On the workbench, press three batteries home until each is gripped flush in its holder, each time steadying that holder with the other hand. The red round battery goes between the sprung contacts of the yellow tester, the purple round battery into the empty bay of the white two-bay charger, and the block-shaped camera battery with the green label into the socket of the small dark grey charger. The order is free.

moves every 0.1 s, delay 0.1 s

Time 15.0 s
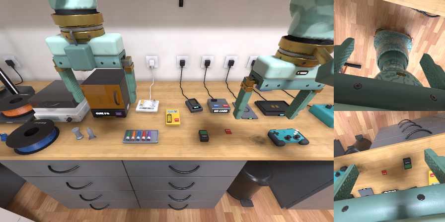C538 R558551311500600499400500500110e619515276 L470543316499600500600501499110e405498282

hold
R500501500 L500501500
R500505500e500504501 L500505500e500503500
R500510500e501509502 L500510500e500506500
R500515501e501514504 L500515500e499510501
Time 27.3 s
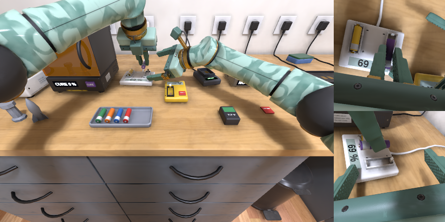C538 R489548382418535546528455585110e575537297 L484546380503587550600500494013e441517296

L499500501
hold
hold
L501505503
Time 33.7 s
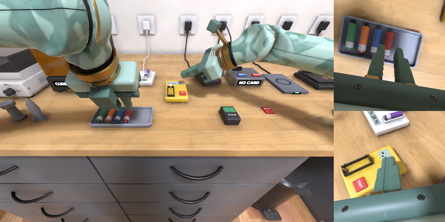C538 R515548360427554542536478591000e606522284 L478551319501590544600499500017e406505280

L500508506500500501503
R500500500 L501512508500501501500
L501513509
L501512506
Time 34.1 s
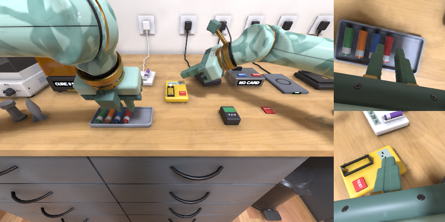C538 R515548360427554542536478591000e605523284 L478555323500590544600500499020e406508282

L501510502
L500508499
L500505499
L500502499
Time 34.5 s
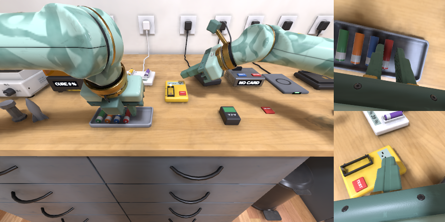C538 R515548360427554542536478591000e606522284 L478559323500590544600500499020e406510283

hold
hold
L500500499500500500489
hold
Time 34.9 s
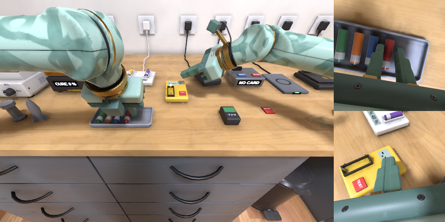C538 R515548360427554542536478591000e605523284 L478560323500590544600500499013e406510284

hold
hold
L500498499500500500495
L500490499500500500504
L500480500
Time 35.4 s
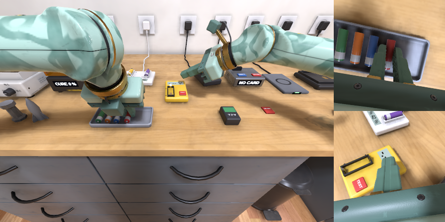C538 R515548360427555542536478591000e606523284 L478557323500590544600500499013e406510283

L500475499
L500478499
L500486500
hold
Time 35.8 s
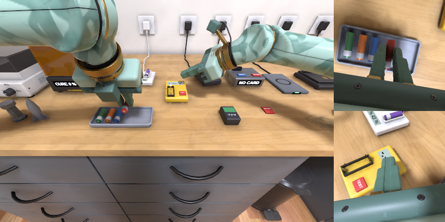C538 R515548360427554542536478591000e605523284 L478549323500590544600500499013e407505281

L500499499
hold
L501499500
R500503502 L506498504
R500508505 L512498509
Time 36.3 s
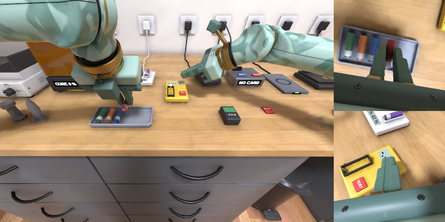C538 R515548360427554542536478591000e605523284 L479549324500590544600500499013e408505282

R501511507 L522496517501500500500
R501512506 L530494523
R501511503 L535493527
R500507500 L537493528
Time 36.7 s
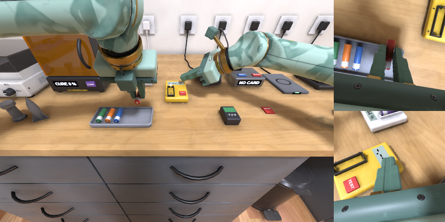C538 R515554363427555542536478591000e604526286 L490548332500590543600501499013e422504287

R500504499 L536493527
R500503499 L534493526
L526495520
L517497513
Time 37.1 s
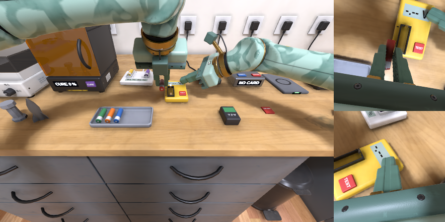C538 R515555363427554542536478591000e604527286 L505546344500590543600501499013e438506291

L508497506
L503498502
L500499500501500500500
hold
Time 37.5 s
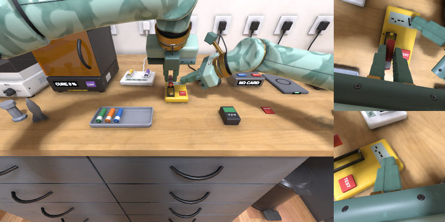C538 R516555363427554542536478591000e605527286 L508545346500590544600500499013e441506292

hold
hold
hold
hold
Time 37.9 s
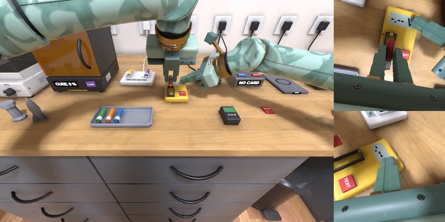C538 R516555363427554542536478591000e605527286 L508545345500590544600500499013e441506292

L499499500
hold
L500499500
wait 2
L501505503
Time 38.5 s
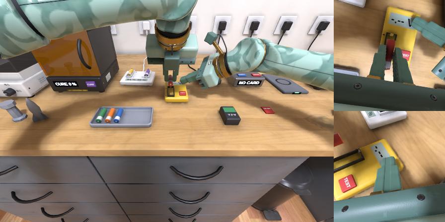C538 R515555363427554542536478591000e604527286 L508545346500590544600500499013e441506292

L501511506
L501516507
L501517507500500499500
L501514504
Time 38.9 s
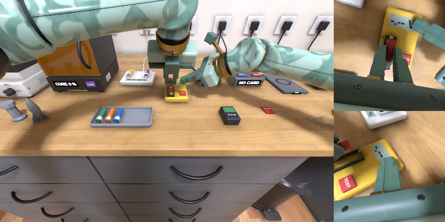C538 R516555363427554542536478591000e604527286 L508550348500590544600500499013e442510293

L500509501
L500506499
L500505500
L500503500
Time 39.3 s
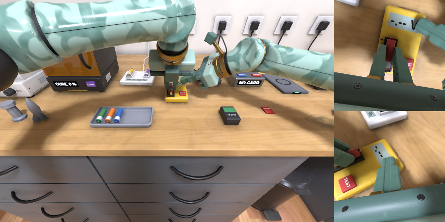C538 R516555363427554542536478591000e604527286 L508555349501590544600499499013e441512294

L500502499500500500510
L500502499499500500506
hold
L500502500
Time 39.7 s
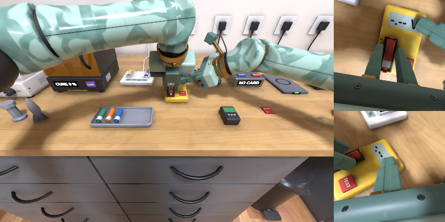C538 R515555363427554542536478591000e604527286 L508555349501590544600499499019e441512294

L500501500
L500495501
L500489502
L500490501
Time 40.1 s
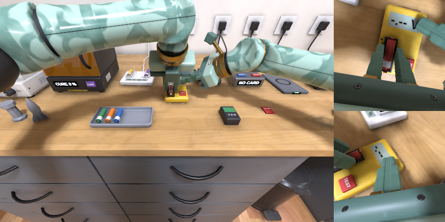C538 R516555363427554542536478591000e604527286 L508553349501590544600500499019e442511294

L501496500
hold
hold
L500500500500500500489
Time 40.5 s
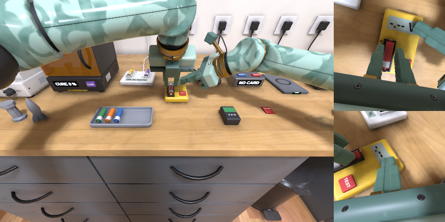C538 R515555363427554542536478591000e604527286 L508552350501590543600500499019e442511293

hold
hold
L500499499
L500500499
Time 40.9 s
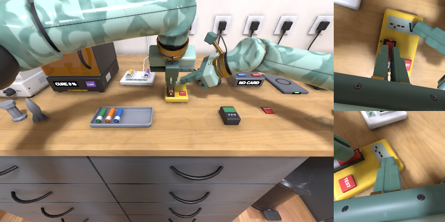C538 R516555363427554542536478591000e604527286 L508552350501590543600500499006e442511293

L500502500
L500504500
L500505499
L500505499
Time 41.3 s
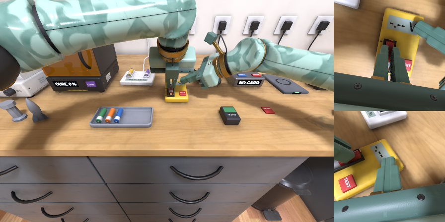C538 R516555363427554542536478591000e604527286 L508553350501590544600500499006e442512294

hold
hold
hold
hold
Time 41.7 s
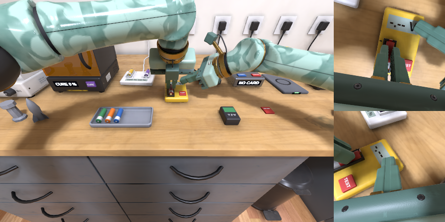C538 R515555363427554542536478591000e604527286 L508553350501590544600499499006e442512294

R501499499 L500498500
R503495497499500499510 L500492500
R507489493498502499506 L500486500
R509484488496504499506 L500483498
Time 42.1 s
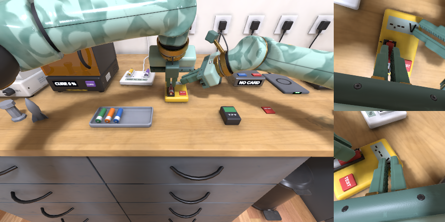C538 R517553362428555542537479590002e606525284 L508550350501590543600499499006e443510293

R510488483493507498500 L500489498
R511495479490511497511 L500496500
R512499477488513497500 L500499500
R512499477488514497510e506475486
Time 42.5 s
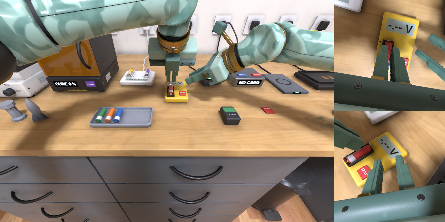C538 R522550354437563545550490586022e610516279 L508548350501590543600500499006e443509293

R512499476488514496500e504474486 Le500500500
R512499476489515496509 L500499500501499500500
R512501477490516497500 L501500501502499499500
R512500477491516497510e504487489 L502500503504499498504
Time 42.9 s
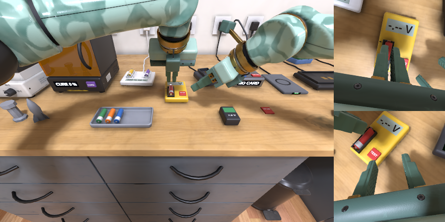C538 R528551344451573547569500573041e612507273 L509548350501590545600499500006e443509293

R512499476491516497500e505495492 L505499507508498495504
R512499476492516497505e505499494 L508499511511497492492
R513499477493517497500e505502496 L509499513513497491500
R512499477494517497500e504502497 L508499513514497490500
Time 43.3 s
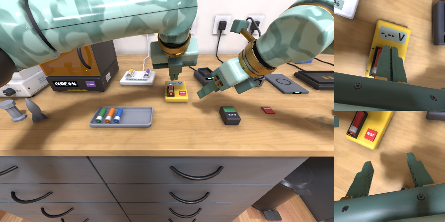C538 R533550334466580549585504553056e615506269 L512548354507582557599489503000e441511293

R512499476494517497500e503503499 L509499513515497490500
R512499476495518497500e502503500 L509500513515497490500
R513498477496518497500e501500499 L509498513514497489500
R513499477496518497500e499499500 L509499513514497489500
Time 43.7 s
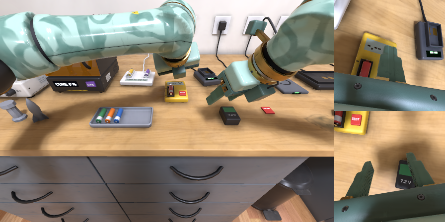C538 R539549324482585550596503528056e616506268 L516547360516566574596472504000e438515295

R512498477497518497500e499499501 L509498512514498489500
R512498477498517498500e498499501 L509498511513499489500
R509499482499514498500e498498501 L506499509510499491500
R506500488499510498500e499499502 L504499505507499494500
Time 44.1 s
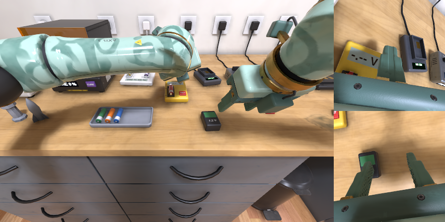C538 R544549315497586551600501504056e616506268 L519547366522549585590457501000e437520296

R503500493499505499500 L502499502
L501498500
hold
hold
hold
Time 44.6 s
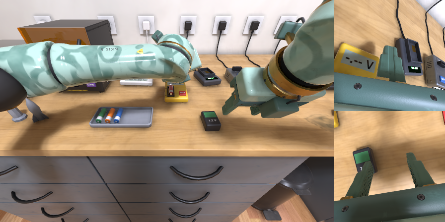C538 R545549313500586550600500499056e616506269 L520547366523546586589455500000e437521296

hold
R493499497500499500500 L493500499
R486499494500498500500 L484500499
R476499491500497500500 L474499499
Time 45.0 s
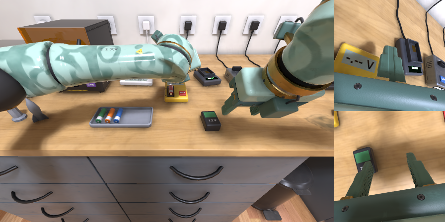C538 R543549313500587550600500500056e613505270 L518547366523546586589455500000e434522296

R471499489500497500500 L469499498
R475499490500497500500 L472500499
R482499493500497500500 L480500499
R491500496 L491499499
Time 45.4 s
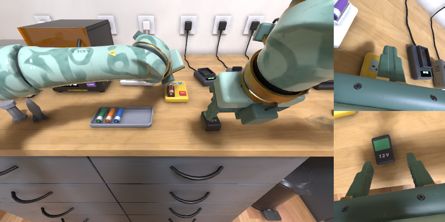C538 R533549309498587550600500505056e606502275 L506547366523545586589455500000e423523294

hold
hold
hold
R500501503
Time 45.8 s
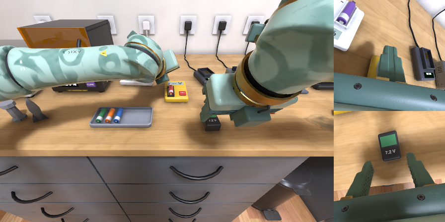C538 R531549308497587550600500506056e605502276 L505547366523546586589455500000e422523294

R500504508
R501508514
R501510517
R500510515
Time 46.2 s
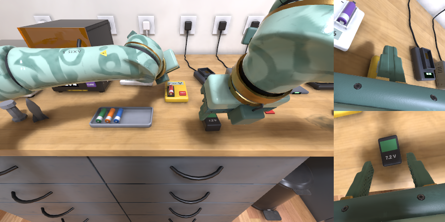C538 R531552313497587550600500506056e605505277 L505547366523546586589455500000e423523294

R500510511
R500509506
R500509502
R500507499
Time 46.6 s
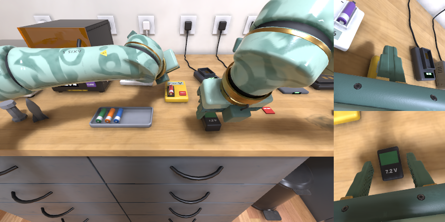C538 R531557317497587550600500506056e605508279 L505547366523546586589455500000e423523294

R500505499
hold
hold
R500499499500500500467
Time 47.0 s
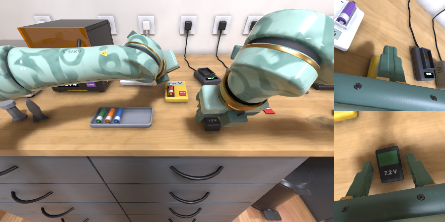C538 R531559317497587550600500506056e605509279 L505547366523546586589455500000e423523294

hold
hold
hold
R500498499
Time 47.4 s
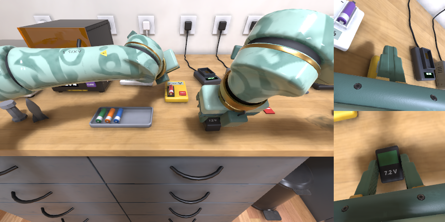C538 R531559317497587550600500506037e605509279 L505547366523546586589455500000e423523294

R500489499
R500480499
R500476499
R500477500
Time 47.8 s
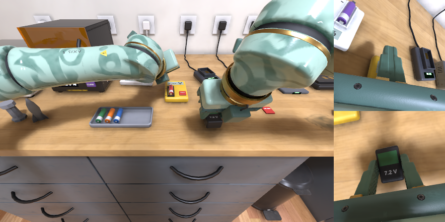C538 R531552317497587550600500506037e605505278 L505547366523545586589455500000e423523294

R500486500
hold
R500499499
hold
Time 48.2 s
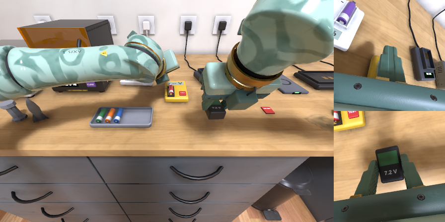C538 R531549317497587550600500506037e604504277 L505547366523546586589455500000e423523294

R501498500
R505495507
R511492515500499500500 L501499499
R519487526500498500500 L506499496
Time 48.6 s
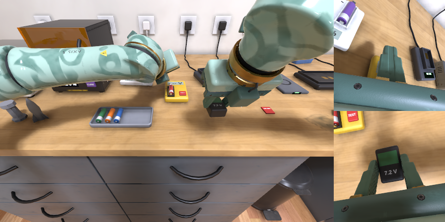C538 R534547321497587549600500506037e606504276 L505547366523546586589455500000e423523294

R525482535500497500500 L514498492
R528480540501497500500 L526498486e520494503
R528480540501497500500 L535497482e529492504
R528480540501497500500 L541497478501500501500e535494504
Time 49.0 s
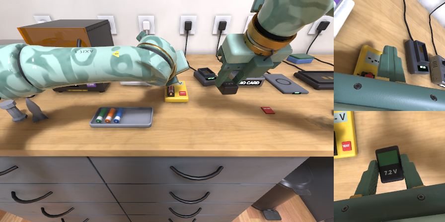C538 R545539337494587549599500511037e610506274 L515546361523545586589455500000e431521295

R525482542501496500500 L544497478e538495502
R514489544501496500500 L543497480e539495500
R502498545502497499500 L538498485e537498499
R491507547502497499500 L529503498e528503499
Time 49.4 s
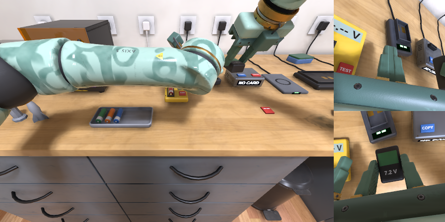C538 R551535356491587548599500517037e604506279 L533546353523545586590456499000e447519296

R484511549501496500500 L520506512e521506499
R481512549501496500500 L513508522
R481512546502496500500 L509509527
R485510536502497500500 L506510526
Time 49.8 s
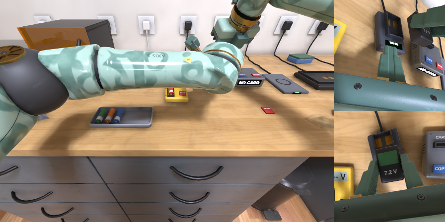C538 R544540377488587548597501523037e586511290 L540550361522546586590456500000e457523295

R490506524501498500500 L505509523
R494501512 L504508515
L502507508
R499499499501500500500 L500505504
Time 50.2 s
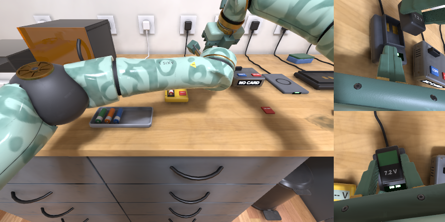C538 R542542384487587548597500525037e576513293 L542554368523545586590456500000e461527295

L499503502
hold
hold
R499499500
